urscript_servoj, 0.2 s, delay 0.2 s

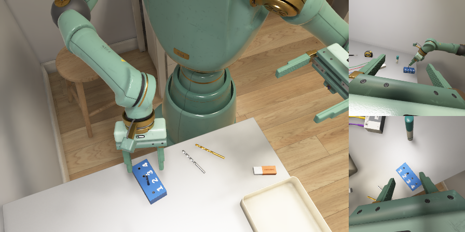R joints 90 -8 -87 69 -140 86 15, 541 154 118, 31 25 -92, 63 -78 0, 64. L joints -29 31 77 142 -82 73 -53, 314 382 324, 86 -50 -12, -51 -86 -1, 110. Torso joints 282. Camera 741 389 803, -44 -32 -84, -56 83 -2
servoj([1.5720, -0.1343, -1.5147, 1.2059, -2.4472, 1.5061, 0.2541]) # right
rq_move(106) # right
servoj([-0.5004, 0.5350, 1.3501, 2.4796, -1.4269, 1.2722, -0.9176]) # left
rq_move(0) # left
set_torso([0.282])

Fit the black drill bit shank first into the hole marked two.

servoj([1.6827, -0.0615, -1.4594, 1.3761, -2.4209, 1.6559, 0.2653]) # right
rq_move(0) # right
servoj([-0.4999, 0.5373, 1.3542, 2.4804, -1.4263, 1.2727, -0.9133]) # left
set_torso([0.281])
